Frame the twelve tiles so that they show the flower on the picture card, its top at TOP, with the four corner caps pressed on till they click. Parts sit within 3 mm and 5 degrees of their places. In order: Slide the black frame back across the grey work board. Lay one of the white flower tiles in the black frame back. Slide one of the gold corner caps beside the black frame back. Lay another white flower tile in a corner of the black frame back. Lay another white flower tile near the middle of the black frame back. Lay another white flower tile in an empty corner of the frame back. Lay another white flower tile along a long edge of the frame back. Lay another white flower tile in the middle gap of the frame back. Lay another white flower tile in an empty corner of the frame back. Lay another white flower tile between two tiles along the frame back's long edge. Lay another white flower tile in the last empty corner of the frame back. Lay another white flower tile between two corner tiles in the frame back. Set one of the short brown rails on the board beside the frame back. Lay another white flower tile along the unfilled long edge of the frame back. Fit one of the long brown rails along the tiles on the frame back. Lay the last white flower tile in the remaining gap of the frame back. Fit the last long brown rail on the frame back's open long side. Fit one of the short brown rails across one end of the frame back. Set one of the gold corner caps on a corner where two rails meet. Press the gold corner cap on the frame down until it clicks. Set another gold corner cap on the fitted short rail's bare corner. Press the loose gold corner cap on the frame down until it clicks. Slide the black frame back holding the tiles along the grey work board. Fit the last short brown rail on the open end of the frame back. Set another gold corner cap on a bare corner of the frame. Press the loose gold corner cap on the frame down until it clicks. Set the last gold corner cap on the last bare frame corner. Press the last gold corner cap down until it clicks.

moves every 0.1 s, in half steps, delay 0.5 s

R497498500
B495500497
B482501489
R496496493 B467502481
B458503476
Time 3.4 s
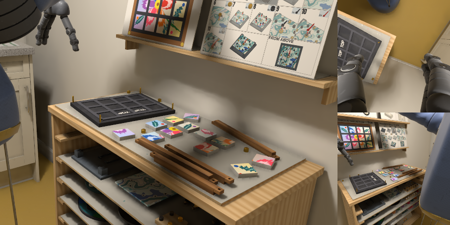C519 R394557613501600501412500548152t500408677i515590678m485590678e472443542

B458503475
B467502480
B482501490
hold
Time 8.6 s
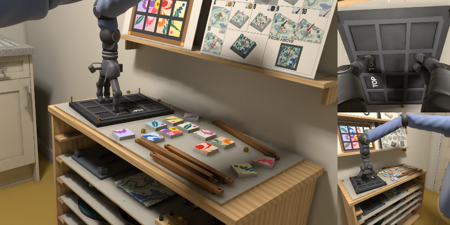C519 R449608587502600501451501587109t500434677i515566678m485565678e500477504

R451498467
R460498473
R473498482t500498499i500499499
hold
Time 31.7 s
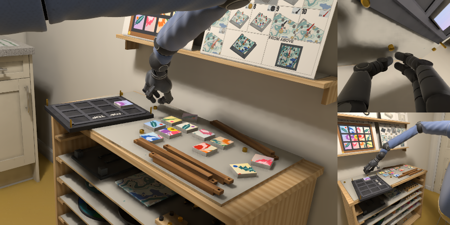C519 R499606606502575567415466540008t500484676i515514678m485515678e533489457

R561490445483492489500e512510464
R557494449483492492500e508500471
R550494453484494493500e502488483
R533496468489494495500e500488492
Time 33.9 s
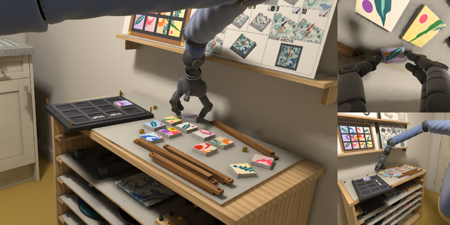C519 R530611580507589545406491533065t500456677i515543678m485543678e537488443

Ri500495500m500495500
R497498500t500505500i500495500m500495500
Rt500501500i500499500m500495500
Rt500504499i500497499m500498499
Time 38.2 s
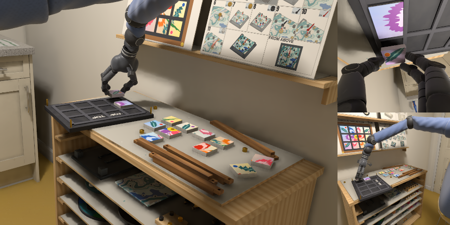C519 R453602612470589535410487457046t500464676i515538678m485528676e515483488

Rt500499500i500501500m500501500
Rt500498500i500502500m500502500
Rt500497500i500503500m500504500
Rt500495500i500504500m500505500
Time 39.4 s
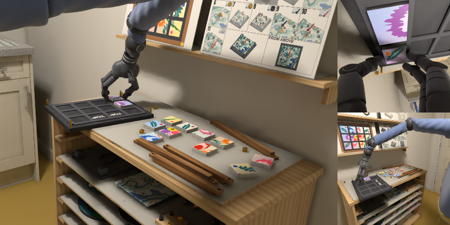C519 R453606613470589535410486458059t500459676i515543678m485538677e515485489

R534448455497508500500e521468457
R546468439490516502500m500502500e527478448
R562486423484522502500e532486440
R570494415482526502500e534490435
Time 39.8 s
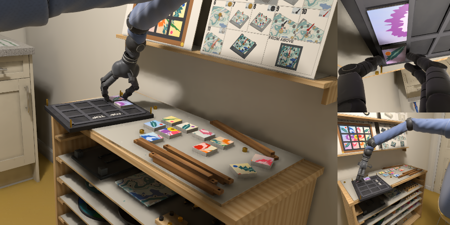C519 R454605612470589534410486458061t500458676i515542678m485541678e516484487

R574498407480528501500e532492434
R574498407482528499500e529492434
R574498407482528499500e528492433
R574498407482530499500e524494437
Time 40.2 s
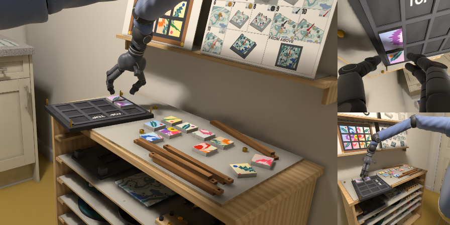C519 R465597599473591532406483469064t500456677i515542678m485543678e522477475

R572498409482530499500e522494436
R574500407483530498500e519496436
R575500406482532496500e519496433
R574498407482532496500e517498436
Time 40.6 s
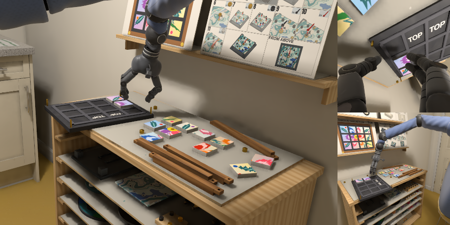C519 R482597578479594526402480493065t500456677i515542678m485543678e529475459

R574498407483530495500e519512433
R574498407484530493500e523532426
R575498406486532495500e518526429
R575500406486532495500e510508437
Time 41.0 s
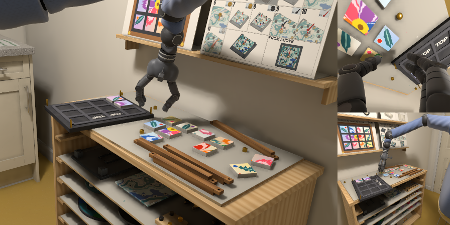C519 R499598558485597519404481518065t500456677i515542678m485543678e534473442

R575498409486532492500
R572498409486532492500
R568504413487530493500
R560510425490526493500e503510456
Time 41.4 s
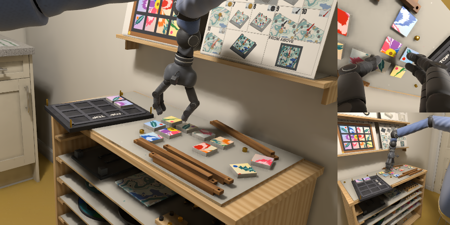C519 R516598537491599511410487543065t500456677i515542678m485543678e539477425

R540524452493516493500
R518532478496508496500
R504524493
R500508497
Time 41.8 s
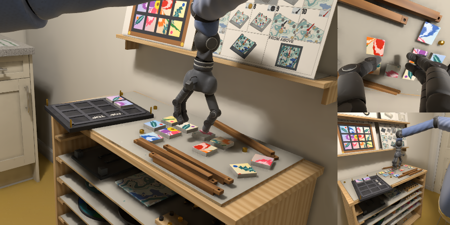C519 R532599516497600504423495563065t500456677i515542678m485543678e540479410

R499500499
hold
R497496500
hold
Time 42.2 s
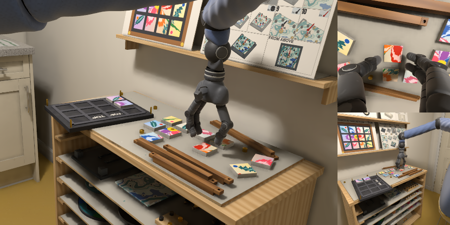C519 R538605510499600501428499570065t500456677i515542678m485543678e541481407

hold
R494508497
R491518495499502499500
R491522495
R494522497t500501500i500499500
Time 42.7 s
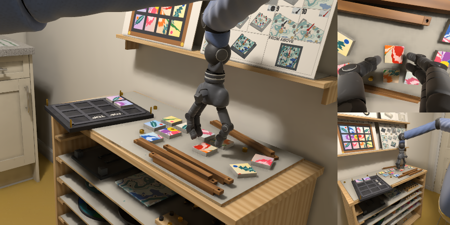C519 R538605509500600501428499570065t500456677i515542678m485543678e541481407

R499516499t500504499i500497500m500497500
R500508500t500501500i500499500m500500501
R497502500m500499500
Rt500499500
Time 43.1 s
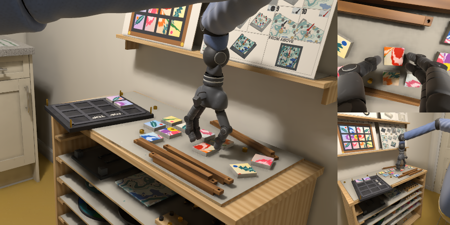C519 R537609509500600500429500570065t500456677i515542678m485543678e541483408

Rt500504500i500496500m500495500
Rt500505500i500495500m500495500
Rt500505500i500495500m500495500
Rt500501500i500495500m500495500
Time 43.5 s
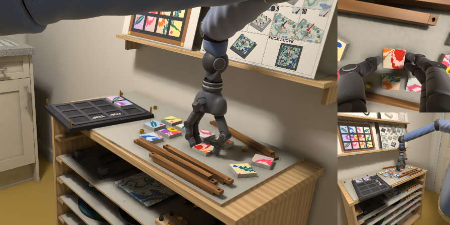C519 R537612509500600500429500570062t500457677i515541678m485542678e541485409

Rt500503499i500498499m500498499
Rt500508498i500495499m500495499
Rt500514497i500492498m500492498
Ri500491498
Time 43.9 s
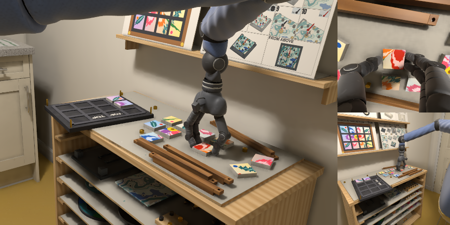C519 R537612509500600500429500570055t500460677i515537678m485538678e541485409

Ri500490498m500491498
Rm500490498
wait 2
R492470503500496500500e497484503
R482448510500488500500
R462454522500472500500
R443476534499456499500
R429488546499444499500e492480564
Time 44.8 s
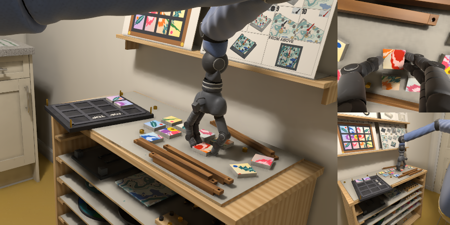C519 R537612509500600500429500570053t500462676i515537678m485537678e541485409

R422494550497438500500e489478572
R419494550499436501500e488482574
R417494550500434500500e486484573
R418496549500436500500e482484577
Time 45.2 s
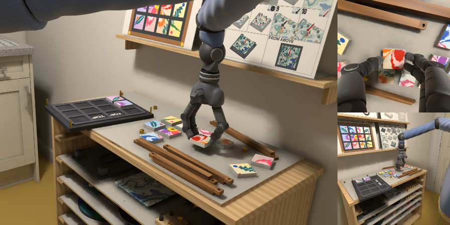C519 R532604512500600500419500558053t500462676i515537678m485537678e540479413

R418496549499436501500e481486576
R419496550499436501500e478484576
R419496550499436501500e474486580
R419496550499436501500e471488580
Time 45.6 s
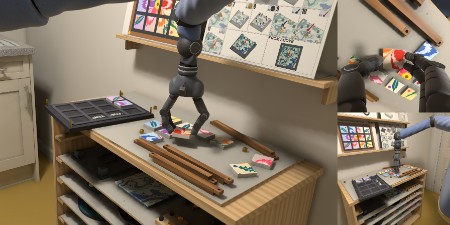C519 R515603523501600499401501514053t500462676i515537678m485537678e537474430

R419496550499436501500e468488577
R419496550499436501500e465488577
R419496550499438501500e462486575
R419496550499438501500e458488576
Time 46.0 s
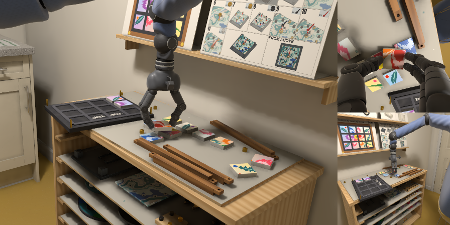C519 R497603535502600498406501465053t500462676i515537678m485537678e531469449

R418496549499436501500e455492576
R418496549500436503500e453492573
R419496550500436503500e447486571
R421496552499436501500
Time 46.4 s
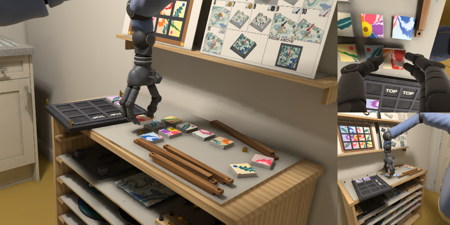C519 R480603546502600497435499424053t500462676i515537678m485537678e522465467

R419496550497436503500
R419496548497436503500
R425496547499438501500
R432496543500446503500e442488553
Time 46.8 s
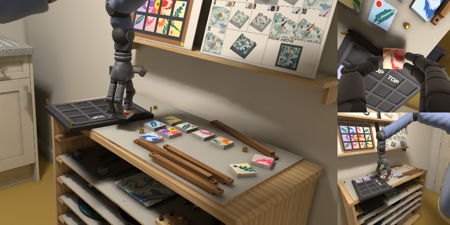C519 R462603557503600497478497402053t500462676i515537678m485537678e510462484

R443496534500456503500e452492542
R460496522499468501500e467498529
R474498516499480501500
R486498509501490501500
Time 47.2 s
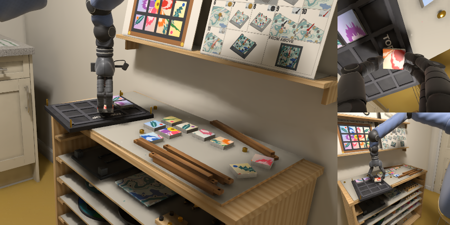C519 R445602569503600495528495404053t500462676i515537678m485537678e496459500

hold
hold
hold
hold
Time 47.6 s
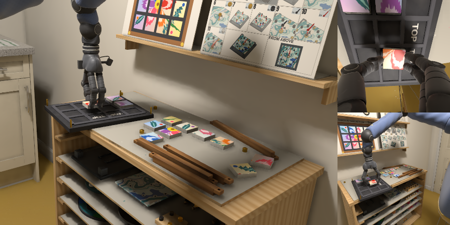C519 R434602576503600495555494417053t500462676i515537678m485537678e487457507

hold
hold
hold
hold
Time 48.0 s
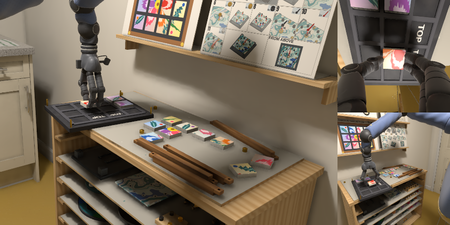C519 R433602577503600496558495418053t500462676i515537678m485537678e487457507

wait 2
R497506497501500499500
R496514496503502497500
R496516496
R496514499
R497510500
R497506500t500509498i500493499m500493499
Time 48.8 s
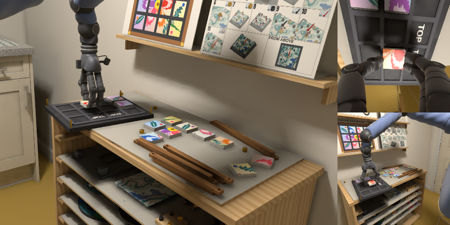C519 R433603576503600496558495418053t500462676i515537678m485537678e487458507

R497502500t500503500i500497500m500498500
Rt500499500i500501500m500501500
R499498499t500498500i500502500m500502500
Rt500497500i500503500m500503500
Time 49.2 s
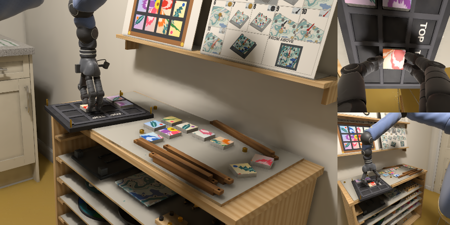C519 R433607576504600497557495418053t500462676i515537678m485537678e487460509

hold
Rt500498500
Rt500498500
Rt500498500
Rt500498500
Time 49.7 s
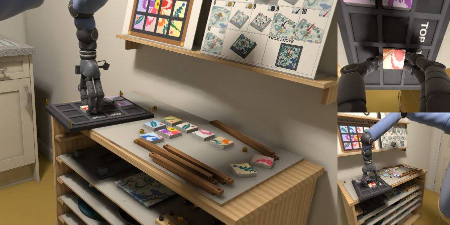C519 R433607576504600497557495418057t500460677i515539678m485539678e487461509

hold
hold
R506478497500504500500
R517460494500512500500
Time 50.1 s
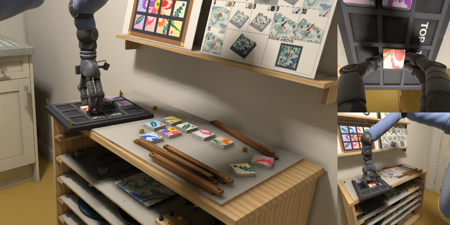C519 R433607576504600497557495418061t500458676i515541678m485541678e487461509

R539468485501526499500
R562488476501540499500e548504458
R581500469503552500500e562514446
R590502466503558500500e570522437
R594502465501560501500e569524433
R594502465501560501500e565524432
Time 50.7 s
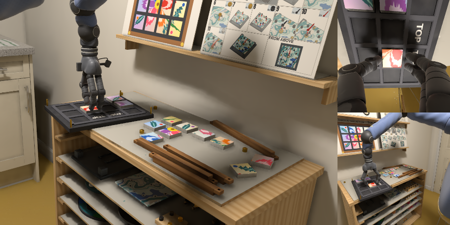C519 R436602575504600497551496414061t500457676i515541678m485541678e491458504

R594502465501562499500e560522430
R594502465501562499500e556524432
R594500465501560499500e553524429
R590502466501556499500e546524434
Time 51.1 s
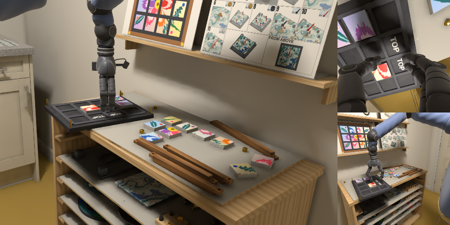C519 R455602568502600498513498401061t500457676i515541678m485541678e506461490

R577502471500550500500e537522444
R563500477500542500500
R545500482500530500500
R528500488500518500500
